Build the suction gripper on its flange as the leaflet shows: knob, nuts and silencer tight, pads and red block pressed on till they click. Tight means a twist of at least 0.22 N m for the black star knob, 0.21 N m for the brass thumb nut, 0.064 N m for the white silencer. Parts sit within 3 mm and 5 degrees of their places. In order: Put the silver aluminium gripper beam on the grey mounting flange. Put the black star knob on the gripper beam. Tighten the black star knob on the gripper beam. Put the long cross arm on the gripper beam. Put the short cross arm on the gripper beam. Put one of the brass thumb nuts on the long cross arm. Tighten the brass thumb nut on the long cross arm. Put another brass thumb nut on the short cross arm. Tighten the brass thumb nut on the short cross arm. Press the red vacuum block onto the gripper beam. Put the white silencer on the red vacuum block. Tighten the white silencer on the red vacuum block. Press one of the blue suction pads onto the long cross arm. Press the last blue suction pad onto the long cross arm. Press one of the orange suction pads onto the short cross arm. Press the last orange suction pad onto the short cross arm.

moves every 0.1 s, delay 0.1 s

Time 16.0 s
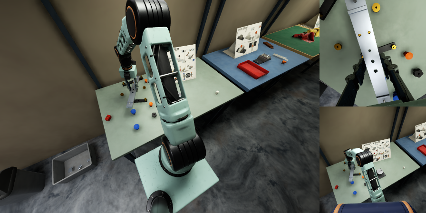C555 R453643394500600501600500492039e492525333 E473555

R554498498500518499500
R553498497500518499500
R553498497500518499500
R553498498500518499500
R553498498499517500500
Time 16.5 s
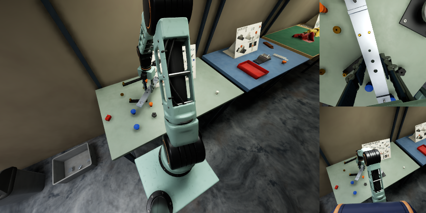C555 R482643393501600501591500458039e503517329 E473555

R554498498500517500500
R554498497500517499500
R553498497500518499500
R552499498500518499500
R551498498500518499500e520499499
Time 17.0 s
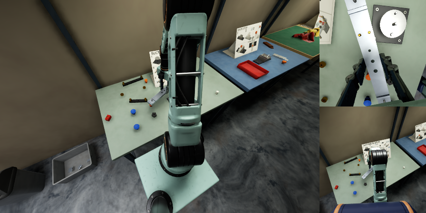C555 R512643392501600500572500430039e513514326 E473555

R548498498500517500500e519500499
R541498498500515500500e514501500
R532499498500512499500
R521501499501508499500
R512503499501505499500
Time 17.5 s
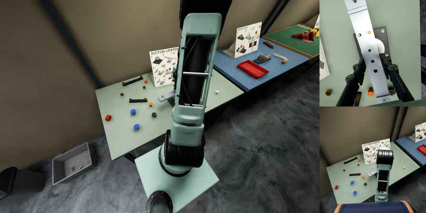C555 R534643390501600500549500413039e522514326 E473555

R506502499500503499500
hold
hold
hold
R500499501
R500500502500500501500
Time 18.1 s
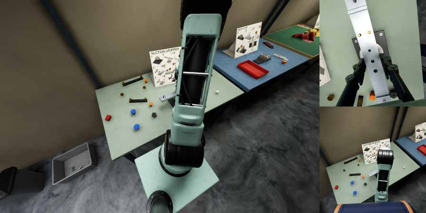C555 R537644390502600500546499411039e522515327 E473555

R500501501
R500502501
R499503500
R499503500
R500503500
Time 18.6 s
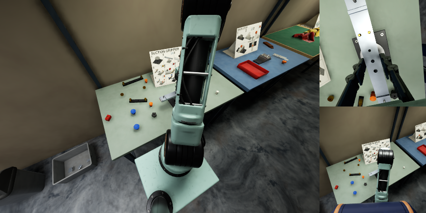C555 R537646391501600500546500411039e523516328 E473555

R500503500
R500502500
hold
R500499500
hold
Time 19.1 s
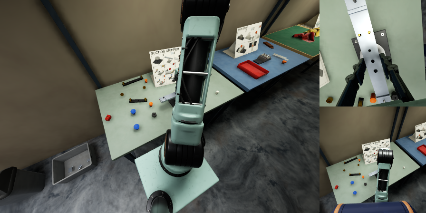C555 R537648391501600500546500411039e523517329 E473555

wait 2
R500499499
R500501499
R500505500
R500508500
R500508500
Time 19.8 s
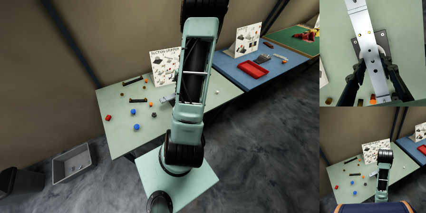C555 R537650391501600500546500411039e523518330 E473555

R500507500
R500505499
R500503500
hold
hold
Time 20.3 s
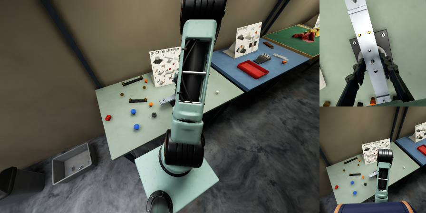C555 R537654391501600500546500411039e524520333 E473555

R500500500500500500514
hold
hold
hold
R500500499
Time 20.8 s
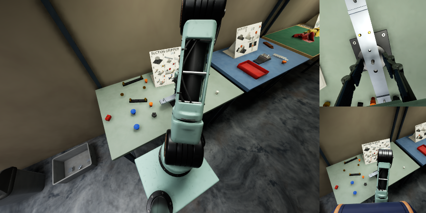C555 R537654391501600500546500411054e524520333 E473555

R500496499
R499492499500499500500
R497484496500495500500
R493478492500490500500
R488477485500482500500
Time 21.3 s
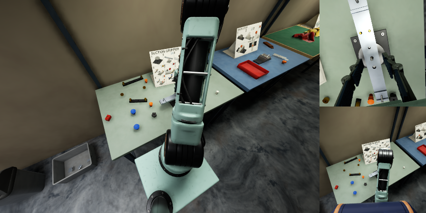C555 R536649390501600500551500414054e523517330 E473555

R482481479499475500506
R475488473499468500500
R469494468499463500500
R465498467499463500500
R462501467499463501500
